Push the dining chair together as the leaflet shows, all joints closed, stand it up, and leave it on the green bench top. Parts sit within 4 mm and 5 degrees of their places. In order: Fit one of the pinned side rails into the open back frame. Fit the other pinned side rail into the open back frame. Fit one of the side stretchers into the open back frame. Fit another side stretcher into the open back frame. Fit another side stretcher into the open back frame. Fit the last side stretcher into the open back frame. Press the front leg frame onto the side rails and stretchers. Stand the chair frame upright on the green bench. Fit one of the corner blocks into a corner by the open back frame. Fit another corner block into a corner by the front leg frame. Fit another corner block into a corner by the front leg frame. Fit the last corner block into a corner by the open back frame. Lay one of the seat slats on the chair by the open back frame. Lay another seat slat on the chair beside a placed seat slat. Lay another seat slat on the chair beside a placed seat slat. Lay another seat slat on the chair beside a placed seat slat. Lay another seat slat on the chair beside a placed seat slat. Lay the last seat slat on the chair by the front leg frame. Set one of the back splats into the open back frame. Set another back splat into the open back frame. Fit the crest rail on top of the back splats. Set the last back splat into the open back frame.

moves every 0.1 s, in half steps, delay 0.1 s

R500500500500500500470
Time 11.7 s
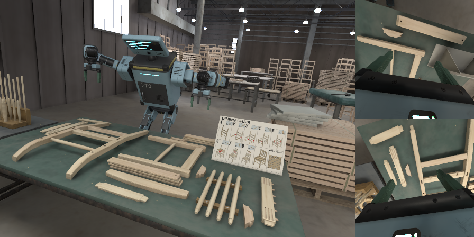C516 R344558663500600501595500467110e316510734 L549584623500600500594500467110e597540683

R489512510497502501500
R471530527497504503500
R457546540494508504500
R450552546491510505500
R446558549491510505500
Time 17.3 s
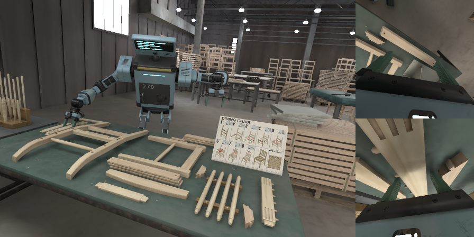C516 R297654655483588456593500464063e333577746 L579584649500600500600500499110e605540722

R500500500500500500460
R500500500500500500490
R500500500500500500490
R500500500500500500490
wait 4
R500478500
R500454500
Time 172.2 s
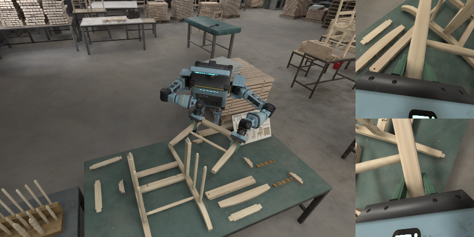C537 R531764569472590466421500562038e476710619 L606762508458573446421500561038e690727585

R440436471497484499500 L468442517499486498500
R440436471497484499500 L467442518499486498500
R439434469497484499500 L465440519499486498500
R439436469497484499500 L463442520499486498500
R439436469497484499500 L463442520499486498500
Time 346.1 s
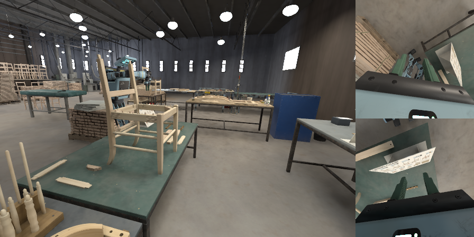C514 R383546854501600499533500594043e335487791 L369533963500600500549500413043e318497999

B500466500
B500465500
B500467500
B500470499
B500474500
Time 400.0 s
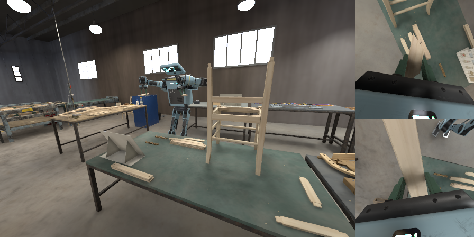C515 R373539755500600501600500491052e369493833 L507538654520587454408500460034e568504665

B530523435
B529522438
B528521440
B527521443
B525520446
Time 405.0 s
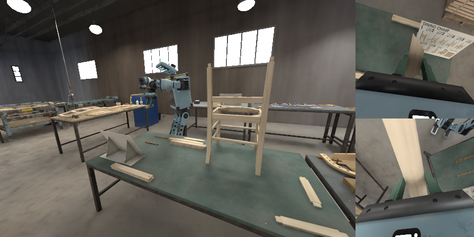C515 R364539782501600501579500439052e402493850 L427556573480587455409500541034e515509599

B476499549
B470499560
B466498566
B466498567
B468498565
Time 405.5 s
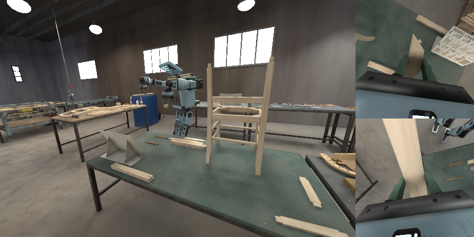C515 R374539761500600501591500458052e395492834 L480556570490587452402500521034e560509615

B473498556
B480499542
B488499525
B497501511
B507505512
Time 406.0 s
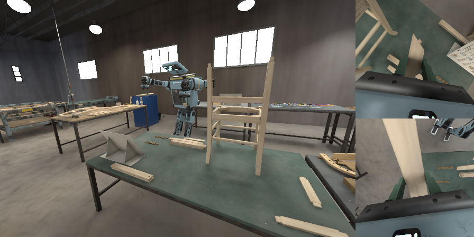C515 R381539749500600501596500471052e391493824 L513555574496587451400500507034e586509629

B518512526
B528519544
B536525558
B540529566
B542530568
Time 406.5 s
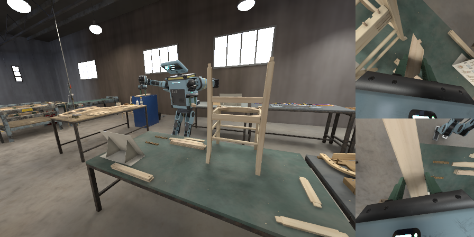C515 R379539708500600501599500487052e378493785 L539556558505587451400500490034e602509625

B540529566
B535526559
B528520547
B519513531
B508506514
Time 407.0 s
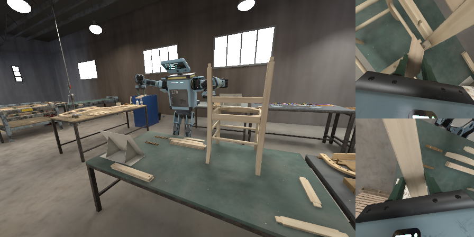C515 R388539661500600501600500507052e371492737 L573556545514587453404500471034e621509624

hold
hold
hold
hold
hold
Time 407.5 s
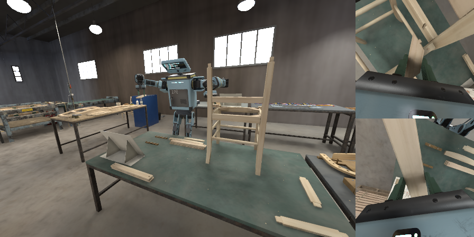C515 R388539662500600501600500507052e371493736 L574555546514587453404500471034e622509624

hold
hold
L498472501497502495500
L497450495496502491500
L511456474496502491500
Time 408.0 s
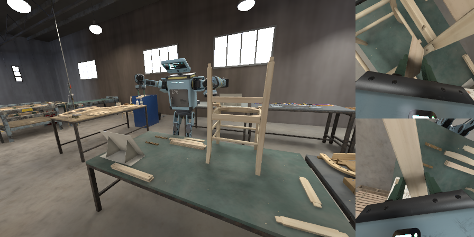C515 R388539661500600501600500507052e371493736 L573550546517586452404503471034e621508623

L528480452497502495500
L526510437499500502500
L515532432502498507500
L497542437502498507500
L486544448502500507500
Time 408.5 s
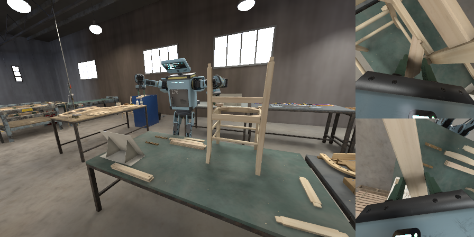C515 R388539661500600501600500507052e371493736 L578553530516587453404501471034e615509618

L485546471
L494542490
L502526501
L501510502
hold
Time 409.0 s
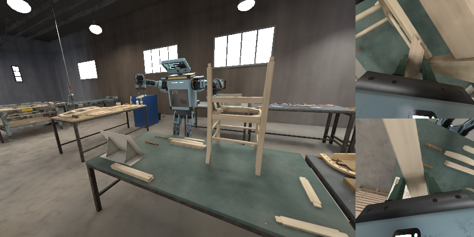C515 R388539661500600501600500507052e371492736 L576562526514587453404500471034e612512616

hold
hold
L501502498498498499500
L501506498
L498510499
L500510500
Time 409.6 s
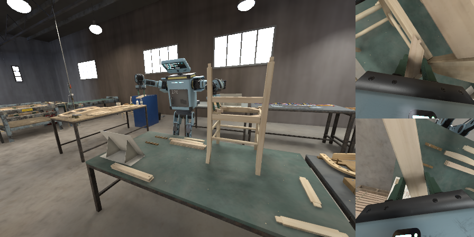C515 R388539661500600501600500507052e371493736 L576563526515587452404500470034e611512616

L500510500
L500510500
L500510500
L500508500
L500506500
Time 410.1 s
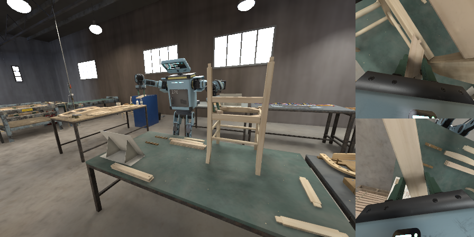C515 R388539661500600501600500507052e371492736 L576565526515587452404500471034e611513616

L500508500
L500512500
L500500500
hold
hold
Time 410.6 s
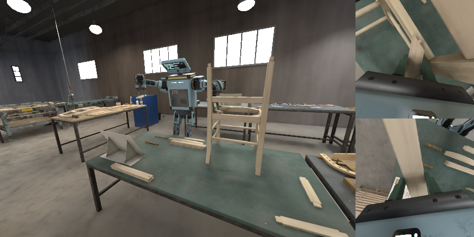C515 R388539661500600501600500507052e371493736 L576565526515587452404500471034e611513616

hold
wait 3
L500502500
L498502501
L498504499
L501504498
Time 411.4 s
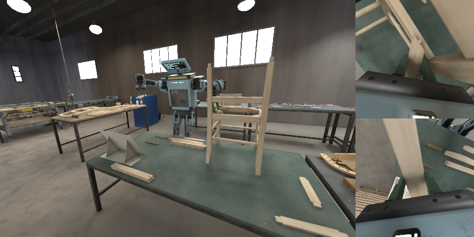C515 R388539661500600501600500507052e371492736 L576565526515587452404500470034e611513616

hold
L502506499
L504506501
L503506503
L501506502
L499506502
